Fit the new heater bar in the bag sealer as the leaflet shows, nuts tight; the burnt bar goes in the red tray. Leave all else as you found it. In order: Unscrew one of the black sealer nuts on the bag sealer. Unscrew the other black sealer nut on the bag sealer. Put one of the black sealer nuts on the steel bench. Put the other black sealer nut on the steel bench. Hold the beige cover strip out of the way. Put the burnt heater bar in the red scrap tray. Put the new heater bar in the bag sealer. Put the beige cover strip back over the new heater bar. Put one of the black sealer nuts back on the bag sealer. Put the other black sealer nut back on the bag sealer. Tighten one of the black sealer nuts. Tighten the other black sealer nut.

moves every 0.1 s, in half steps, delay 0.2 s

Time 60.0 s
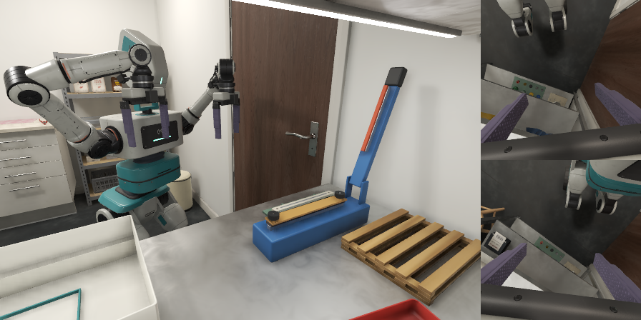C518 R425548450500600500551500586128e360501418 L488554501500600500551500586128e478499574

hold
R500496500 L500496500
R500488500e500488500 L500488500e500488500
R500476500e500474500 L500476500e500474500
R500464500e500464500 L500464500e500464500
R500456500e500460502 L500456500e500460500
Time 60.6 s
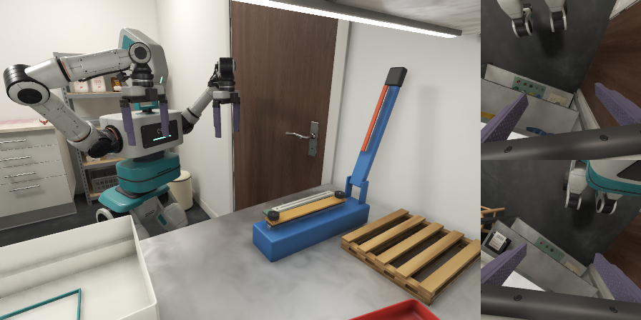C518 R425546450500600500551500586128e360500418 L488551501500600500551500586128e478498574

R500450500e502456502 L500450500e498458498
R500454500e502458500 L500454500e498458498
R500460500e500460500 L500460500e500460500
R500460500e500460500 L500462500e500460500
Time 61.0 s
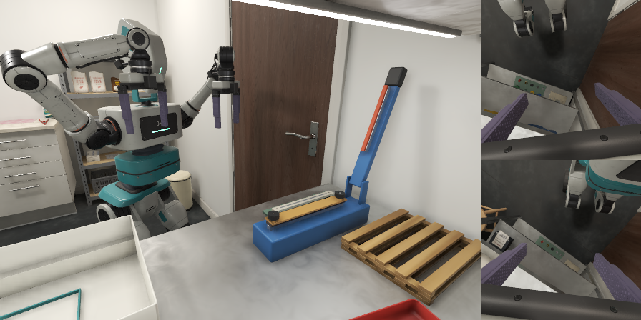C518 R425536450500600500551500586128e360492419 L488541501500600500551500586128e478490574

R500458500e500460500 L500458500e500460500
R500462500e500460500 L500460500e500460500
R500462500e500460500 L500462500e500460500
R500460500e500460500 L500460500e500460500
